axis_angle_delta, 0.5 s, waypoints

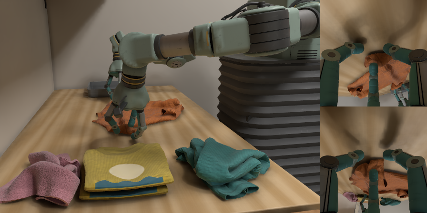R 606 -225 30, 7 38 -92, -91 40 9, 39, tips 0 -28 147, 24 14 147, -24 14 147. L 599 212 29, 9 -38 -92, 99 11 5, 40, tips 0 28 147, 24 -14 147, -24 -14 147. Base. Camera 643 1003 289, -16 -96 -24, -99 17 0

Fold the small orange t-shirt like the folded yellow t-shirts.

right position: -0.1 -0.4 1.0; gripper: 3.9; thumb: 0.0 0.0 0.0; index: 0.0 0.0 0.0; middle: 0.0 0.0 0.0
left position: -0.1 0.4 1.0; rotation: 0.99 -0.11 -0.04 1.0; gripper: 4.0; thumb: 0.0 0.0 0.0; index: 0.0 0.0 0.0; middle: 0.1 0.1 0.0
base: 0.0 0.0 0.0
